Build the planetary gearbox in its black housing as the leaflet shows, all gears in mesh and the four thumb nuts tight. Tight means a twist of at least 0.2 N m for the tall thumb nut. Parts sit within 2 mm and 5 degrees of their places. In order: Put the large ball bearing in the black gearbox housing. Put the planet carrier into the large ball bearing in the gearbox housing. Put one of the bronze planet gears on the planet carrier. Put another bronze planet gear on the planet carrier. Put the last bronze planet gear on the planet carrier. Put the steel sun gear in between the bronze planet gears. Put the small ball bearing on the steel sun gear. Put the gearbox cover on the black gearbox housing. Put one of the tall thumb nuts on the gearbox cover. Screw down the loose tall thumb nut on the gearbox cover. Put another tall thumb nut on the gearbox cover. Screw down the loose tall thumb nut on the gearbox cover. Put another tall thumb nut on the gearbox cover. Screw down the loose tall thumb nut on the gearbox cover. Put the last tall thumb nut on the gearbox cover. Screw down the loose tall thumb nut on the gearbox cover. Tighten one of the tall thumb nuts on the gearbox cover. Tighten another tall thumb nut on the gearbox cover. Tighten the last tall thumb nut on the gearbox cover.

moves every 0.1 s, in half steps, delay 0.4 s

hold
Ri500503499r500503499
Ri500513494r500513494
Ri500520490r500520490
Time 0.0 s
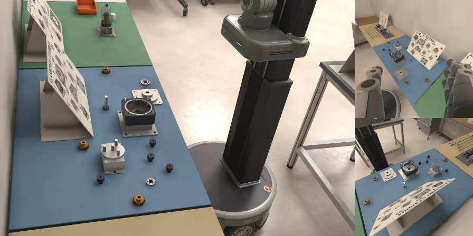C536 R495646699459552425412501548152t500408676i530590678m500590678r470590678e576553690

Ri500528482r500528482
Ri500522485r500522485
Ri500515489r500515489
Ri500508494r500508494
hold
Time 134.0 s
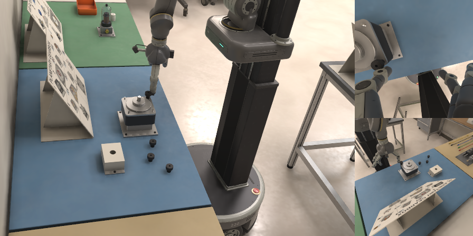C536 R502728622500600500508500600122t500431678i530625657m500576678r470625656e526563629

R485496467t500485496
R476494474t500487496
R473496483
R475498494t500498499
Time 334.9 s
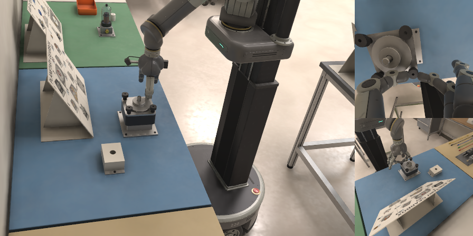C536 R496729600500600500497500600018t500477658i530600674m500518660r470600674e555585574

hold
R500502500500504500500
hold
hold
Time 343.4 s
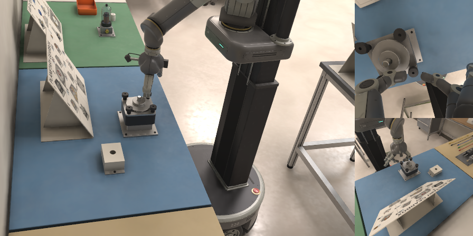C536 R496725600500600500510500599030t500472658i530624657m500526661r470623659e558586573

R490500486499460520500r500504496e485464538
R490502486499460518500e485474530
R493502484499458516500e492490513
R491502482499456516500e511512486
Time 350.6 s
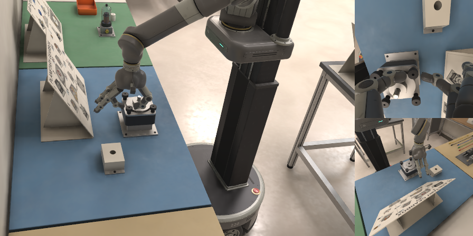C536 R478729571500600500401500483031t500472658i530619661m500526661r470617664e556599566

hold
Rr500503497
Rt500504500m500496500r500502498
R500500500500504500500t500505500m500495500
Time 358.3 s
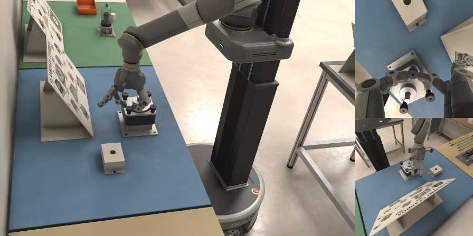C536 R478729571500600499407500536018t500477658i530603673m500518661r470597675e560605562

R502500500500522500500
R502500500500520500500
R502500502500512500500
R502500500500506500500
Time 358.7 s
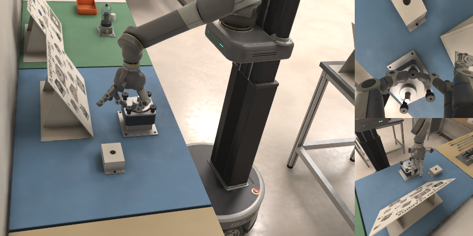C536 R478729571500600499407500537018t500477659i530607671m500518661r470595676e560605562

hold
hold
R502500500500512500500
R502500500500520500500
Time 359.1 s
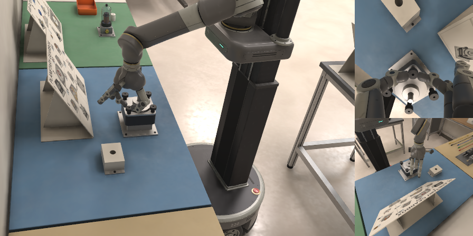C536 R478729572500600500412500547018t500477659i530608671m500518661r470595676e561607561

R500502500500520500500
R500502500500518500500
R500500500500514500500
R502500500500510500500
hold
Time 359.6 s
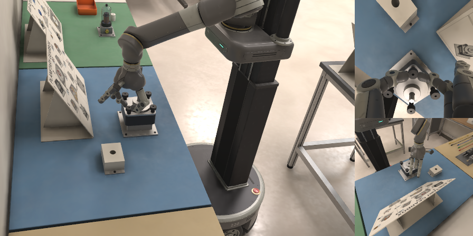C536 R478729572500600500415500553018t500477659i530608671m500518661r470595676e562608561

hold
Rt500513493m500480489
Rt500504498m500492497
Rt500499500m500501500
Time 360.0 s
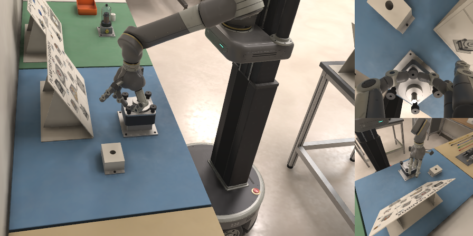C536 R478729572500600500420500560018t500477659i530608671m500518661r470595676e562609560

Rt500498500m500502500
Rt500496500m500504500
Rt500495500m500505500
Ri500508494m500507500r500514493
Ri500507495m500505499r500520489
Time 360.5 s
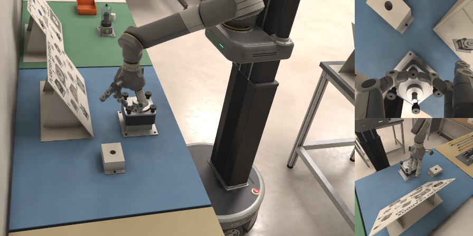C536 R478729572500600500421500561019t500476658i530608671m500519661r470595676e562609560

Ri500513490r500522487
Rm500500499r500516489
Ri500506495r500511491
Rt500501500i500505495r500507494
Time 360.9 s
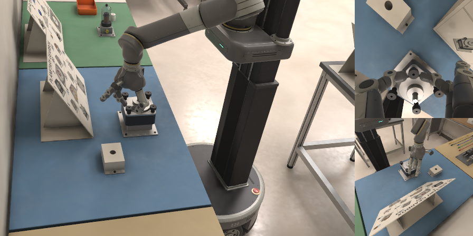C536 R479729572500600500421500561029t500472658i530610669m500524661r470601673e563609560

Ri500505496
Rr500503498
hold
R500496500t500496500m500504500
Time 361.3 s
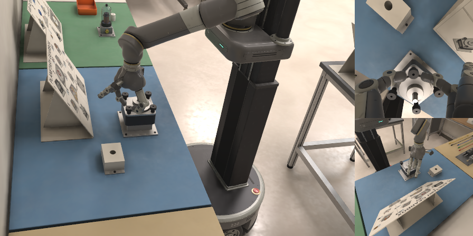C536 R478729572500600500421500561031t500471658i530620661m500526660r470621660e563609560

R500476500t500489503m500513506
R501452504498500502500t500485508m500515509r500501499e515472509
R510432514490500510500t500488508m500511508
R522420528484500522500r500502498
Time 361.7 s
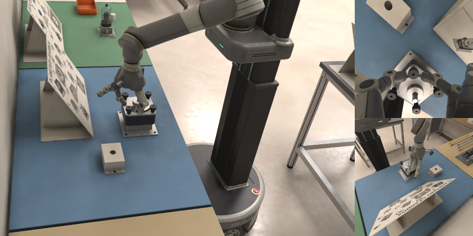C536 R478729572500600500421500561030t500472658i530625657m500526660r470624657e563609560

R537414545481502527500e580408540
R545416557483502526500t500498501e581414547
R538426549497500504500t500499500e553446534
R528434537514500480500t500501499e515474519
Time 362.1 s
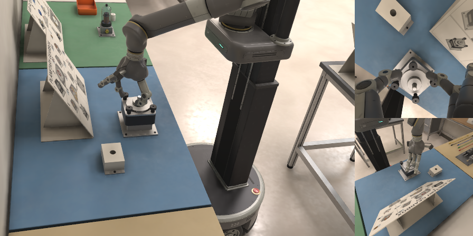C536 R479717573494600495421499561058t500459665i530625657m500540668r470623659e567602562

R517452529521500471500t500501499
R512482524521500475500
R509504518515500482500
hold
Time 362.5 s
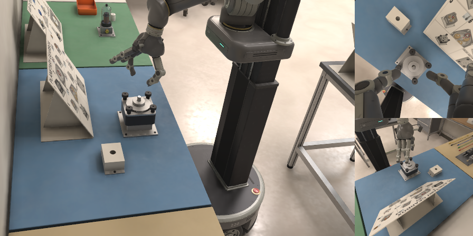C536 R489698585487599489421496562061t500456668i530625657m500540669r470623659e583583572

R500502502
R502500502500500498500
hold
R498500500
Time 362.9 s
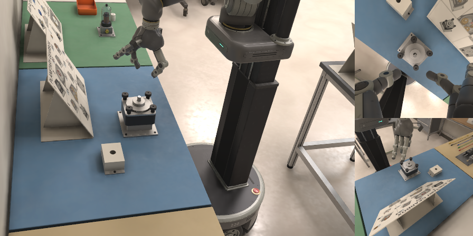C536 R491696589499600500421500562060t500457667i530625657m500540669r470623659e579584572

hold
hold
hold
hold
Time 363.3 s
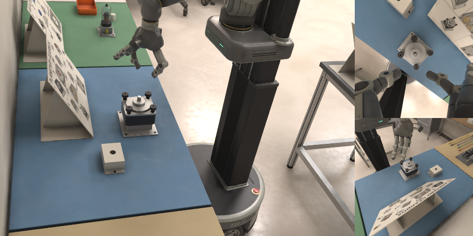C536 R491696589500600500421500562060t500457667i530625657m500540669r470623659e578584572

hold
hold
hold
hold
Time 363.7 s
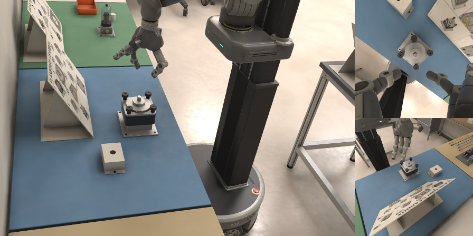C536 R491696589500600500421500562060t500457667i530625657m500540669r470623659e578584572

hold
hold
hold
hold
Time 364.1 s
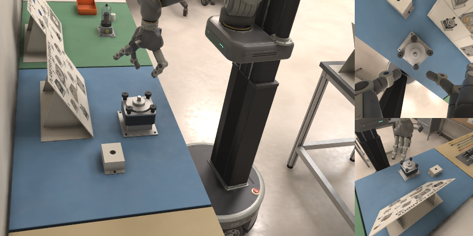C536 R491696589500600500421500562060t500457667i530625657m500540669r470623659e578584572

done
